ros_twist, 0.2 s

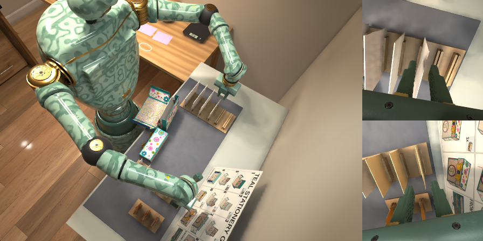R 638 -269 960, -3 1 -100, 100 0 -3, 28. L 546 258 961, -4 0 -100, 100 1 -4, 22. Base. Camera 667 -402 1875, -20 41 -89, 83 55 7

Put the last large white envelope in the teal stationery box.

right_twist: {linear: {x: 0.000, y: 0.000, z: 0.000}, angular: {x: 0.00, y: 0.00, z: 0.00}}
right_gripper: {position: 0.028}
left_twist: {linear: {x: -0.004, y: 0.001, z: -0.079}, angular: {x: 0.00, y: 0.00, z: 0.00}}
left_gripper: {position: 0.022}
cmd_vel: {linear: {x: 0.000, y: 0.000}, angular: {z: 0.00}}
